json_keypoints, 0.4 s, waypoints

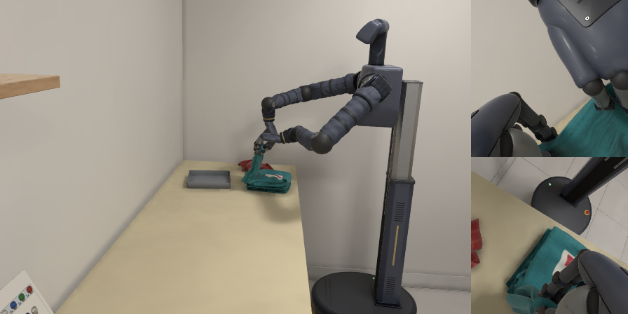R 563 -86 208, 54 -4 -84, -84 6 -55, 4, tips 16 31 125, 22 50 126, 4 51 124, -12 47 122, -27 49 109. L 573 47 208, 54 -4 -84, -84 6 -54, 4, tips 10 -34 124, 21 -51 126, 5 -55 128, -12 -47 122, -27 -49 109. Base. Camera 326 2219 726, 16 -96 -24, -98 -17 3
{"right": {"points": [497.7, -80.9, 308.5, 573.1, -86.9, 214.5, 553.0, -85.5, 201.4], "thumb": [16.1, 31.4, 125.1], "index": [21.8, 50.4, 125.7], "middle": [4.2, 50.6, 124.5], "ring": [-12.0, 47.1, 121.9], "little": [-27.2, 49.2, 109.5]}, "left": {"points": [507.6, 52.1, 308.7, 562.5, 48.0, 201.4, 582.7, 46.6, 214.5], "thumb": [9.9, -33.6, 124.3], "index": [21.2, -50.7, 125.7], "middle": [5.5, -54.7, 128.0], "ring": [-12.2, -47.0, 121.6], "little": [-27.3, -48.9, 109.2]}, "base": [0.0, 0.0, 0.000]}

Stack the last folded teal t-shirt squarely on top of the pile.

{"right": {"points": [408.4, -80.0, 236.7, 489.1, -83.5, 147.3, 473.2, -83.0, 135.2], "thumb": [19.0, 65.6, 110.1], "index": [18.7, 31.7, 117.4], "middle": [4.4, 45.0, 120.7], "ring": [-12.2, 43.9, 120.1], "little": [-27.2, 49.1, 109.4]}, "left": {"points": [412.9, 52.7, 236.0, 477.8, 50.8, 134.6, 493.9, 50.2, 146.9], "thumb": [17.9, -66.7, 110.2], "index": [19.0, -31.4, 117.5], "middle": [4.8, -41.6, 120.6], "little": [-27.2, -48.9, 109.2]}}
